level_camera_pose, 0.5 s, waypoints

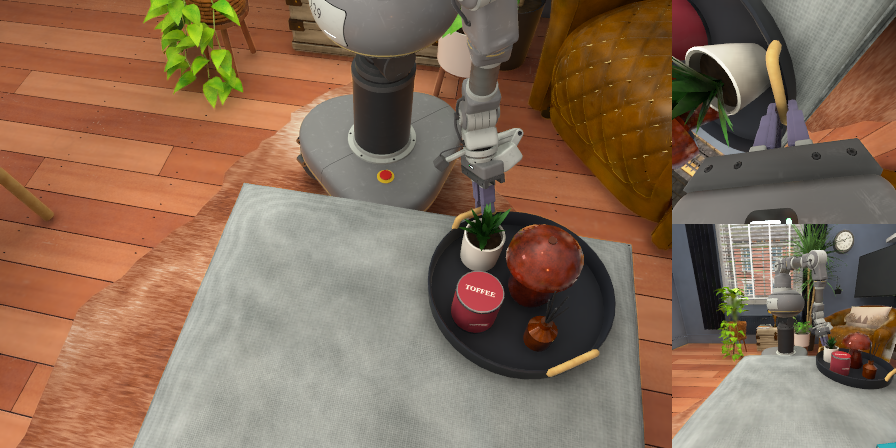R 278 1017 741, 15 91 -39, -34 42 84, 14. Camera 1087, -4 82 57, 100 5 0
R569754435515591461466542584014

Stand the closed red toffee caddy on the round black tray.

R565754430519591462459542581000
